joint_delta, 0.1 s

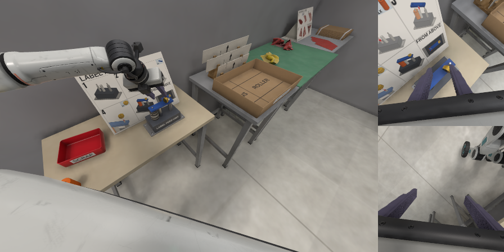R joints 148 -6 116 99 32 74 110, 334 -496 342, 0 0 -100, 0 100 0, 128. L joints 94 58 -96 110 -115 68 76, 570 269 186, 53 -1 -85, 27 -95 18, 46. Torso joints 383. Camera 144 19 547, 61 15 -78, 24 -97 0

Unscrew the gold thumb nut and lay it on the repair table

R501499499497499504501500 L509523483518487451431500 T498
